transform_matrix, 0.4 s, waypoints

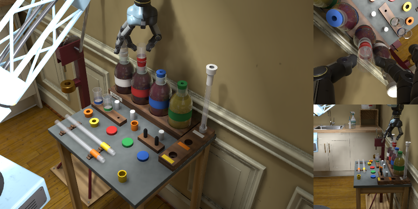R 867 51 294, 0 4 -100, -50 86 3, 30, tips 0 -27 174, 30 95 176, 0 26 176, -30 95 176. Camera -108 -548 935, 68 37 -63, 49 -87 1
matrix: -0.865 -0.501 0.000 0.867 -0.501 0.865 0.038 0.051 -0.019 0.033 -0.999 0.294; gripper: 0.030; thumb: 0.000 -0.027 0.174; index: 0.030 0.095 0.176; middle: 0.000 0.026 0.176; ring: -0.030 0.095 0.176

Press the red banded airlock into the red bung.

matrix: -0.865 -0.501 -0.007 0.865 -0.501 0.865 0.040 0.051 -0.014 0.038 -0.999 0.292; gripper: 0.015; thumb: 0.000 0.001 0.162; middle: 0.000 -0.018 0.155; ring: -0.030 0.094 0.176
